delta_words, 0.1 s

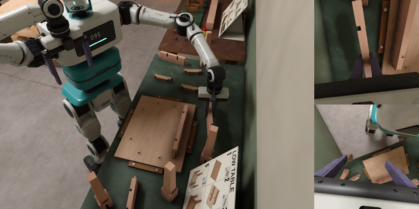R -330 566 705, 0 100 0, 72 0 69, 128. L 231 888 752, 1 100 0, -100 1 10, 20. Base. Camera 1765, -2 73 68, 100 3 0

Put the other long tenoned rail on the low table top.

R right 0 L left 40 up 35 away 2 cw 1 tipleft 1 close 20 B500500500
